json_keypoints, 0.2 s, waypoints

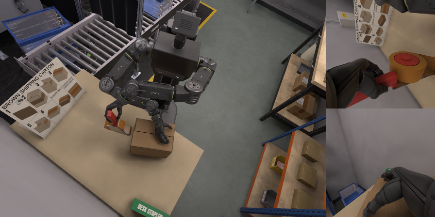R 499 91 986, 13 79 -60, 98 -1 19, 81, tips 19 -9 103, 18 90 104, 3 89 105, -11 90 102, -24 89 85. L 549 -218 1109, 71 20 -68, -3 97 26, 16, tips 12 -24 104, 19 -52 105, 3 -51 105, -11 -50 102, -25 -49 92. Base. Camera 899 -40 1972, -50 5 -87, -21 96 18
{"right": {"points": [483.3, -3.8, 1058.0, 449.3, 91.4, 976.0, 548.1, 89.9, 995.2], "thumb": [18.7, -8.7, 102.7], "index": [18.0, 89.6, 103.9], "middle": [3.3, 89.3, 105.4], "ring": [-10.6, 89.9, 101.9], "little": [-23.7, 89.3, 84.8]}, "left": {"points": [464.4, -242.0, 1190.3, 548.6, -200.5, 1113.5, 549.7, -234.9, 1104.3], "thumb": [11.6, -23.6, 104.0], "index": [19.4, -52.3, 105.1], "middle": [3.3, -51.3, 105.3], "ring": [-11.2, -49.8, 102.2], "little": [-25.2, -48.9, 92.3]}, "base": [0.0, 0.0, 0.000]}

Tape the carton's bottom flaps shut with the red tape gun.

{"right": {"points": [485.0, -3.9, 1053.9, 450.7, 90.8, 971.5, 549.5, 89.4, 990.2], "thumb": [10.7, -5.9, 102.7], "index": [18.5, 88.7, 103.9], "middle": [3.1, 89.3, 105.5], "ring": [-13.6, 85.8, 103.2], "little": [-24.7, 91.3, 81.8]}, "left": {"points": [465.4, -242.6, 1190.7, 549.9, -208.7, 1111.9, 550.4, -228.3, 1106.7], "thumb": [11.0, -64.3, 80.6], "index": [16.2, -29.5, 94.2], "middle": [4.2, -37.9, 99.0], "ring": [-9.8, -40.5, 98.3], "little": [-24.6, -48.1, 92.1]}, "base": [0.0, -0.1, 0.000]}
